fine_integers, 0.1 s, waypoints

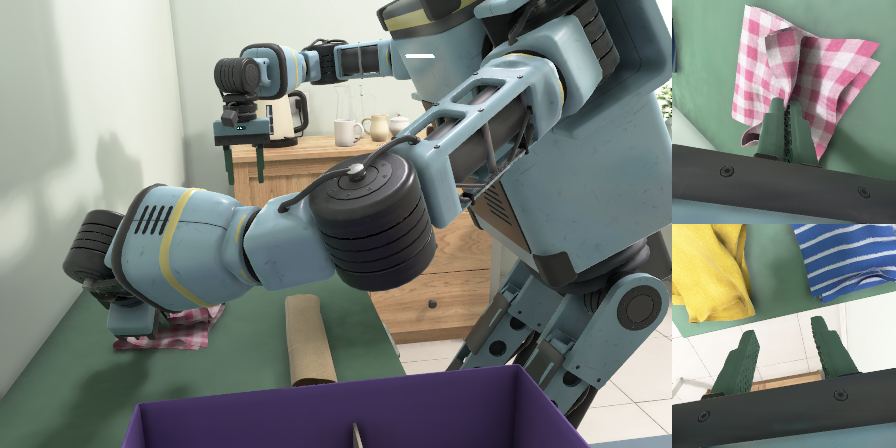R 455 -295 912, 0 0 -100, 100 1 0, 50. L 568 145 807, -7 -69 -72, 8 72 -69, 3. Base. Camera 396 910 1153, -10 -95 -28, -99 11 -4
45526,-29499,91193,-22098,-22280,1,4979,56820,14479,80671,-1577,-28741,11569,345,0,0,0

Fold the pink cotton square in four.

45520,-29511,91181,-22098,-22279,6,4979,56820,14694,80256,-1568,-28724,11705,76,1,7,1
